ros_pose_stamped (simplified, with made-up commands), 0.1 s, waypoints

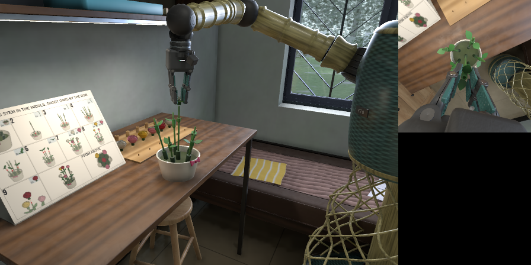R 796 -62 280, 2 -2 -100, -98 -19 -2, 19. Camera 839 855 493, -11 -93 -34, -99 11 2
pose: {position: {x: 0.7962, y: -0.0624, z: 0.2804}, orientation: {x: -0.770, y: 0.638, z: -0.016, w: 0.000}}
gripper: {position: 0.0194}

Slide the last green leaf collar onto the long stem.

pose: {position: {x: 0.7964, y: -0.0632, z: 0.2712}, orientation: {x: -0.770, y: 0.638, z: -0.014, w: 0.001}}
gripper: {position: 0.0000}
